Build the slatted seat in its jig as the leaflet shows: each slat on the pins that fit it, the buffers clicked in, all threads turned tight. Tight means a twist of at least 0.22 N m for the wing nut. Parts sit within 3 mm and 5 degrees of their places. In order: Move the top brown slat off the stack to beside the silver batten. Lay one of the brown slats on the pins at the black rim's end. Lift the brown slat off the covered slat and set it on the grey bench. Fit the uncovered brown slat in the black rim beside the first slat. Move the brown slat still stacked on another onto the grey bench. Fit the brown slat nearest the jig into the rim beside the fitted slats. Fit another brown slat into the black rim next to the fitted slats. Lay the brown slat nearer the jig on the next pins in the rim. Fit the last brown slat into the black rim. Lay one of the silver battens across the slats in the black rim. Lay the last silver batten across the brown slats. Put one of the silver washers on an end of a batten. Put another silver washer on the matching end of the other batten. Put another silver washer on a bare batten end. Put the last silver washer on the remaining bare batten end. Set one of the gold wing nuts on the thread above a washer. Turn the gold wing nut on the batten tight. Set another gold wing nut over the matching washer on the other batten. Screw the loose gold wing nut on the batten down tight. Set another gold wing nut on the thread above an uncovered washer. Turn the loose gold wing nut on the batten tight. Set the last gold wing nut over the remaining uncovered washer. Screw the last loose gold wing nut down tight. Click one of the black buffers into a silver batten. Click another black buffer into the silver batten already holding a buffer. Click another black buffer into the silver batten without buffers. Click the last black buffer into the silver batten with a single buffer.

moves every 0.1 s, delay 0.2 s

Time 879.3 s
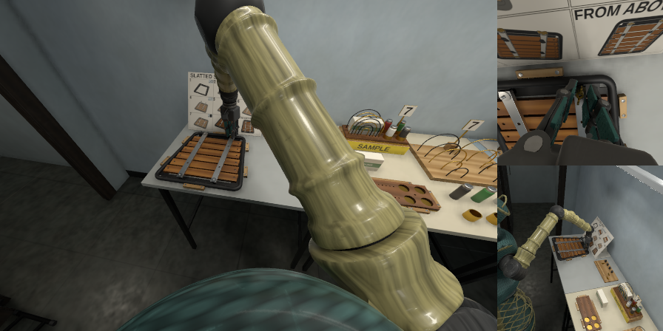C545 R479636446500600500585500448022e493511348 E482545

R521482497500498500500
R539483496500496500500
R556491495500494500500
R564498495500493500500
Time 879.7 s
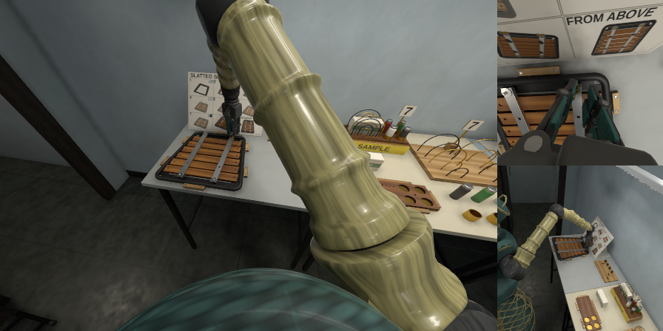C545 R483631445500600500586500449022e496506346 E482545

R567500498500492500500
R566500505500492500500
R564499517500492499500
R558502527500493499500
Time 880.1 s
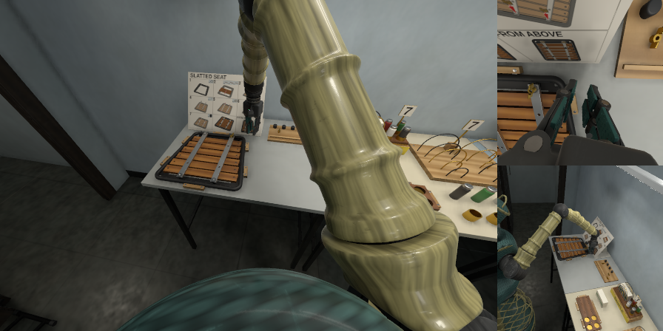C545 R509629444500600501591501458022e512498348 E482545

R549507533500495499500
R538510531500496499500e523524522
R527511524e515522517
R516508515e509515511
